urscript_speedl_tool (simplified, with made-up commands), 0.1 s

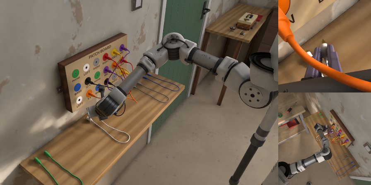R -160 724 791, -32 71 62, 89 0 45, 12. Base. Camera 1608, 3 61 80, 100 -5 0

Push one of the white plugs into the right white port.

speedl(in_tool([-0.069, -0.046, -0.111, 0.12, 0.00, -0.13]), a=5)
rq_move(255)
set_base([0.000, 0.000, 0.00])
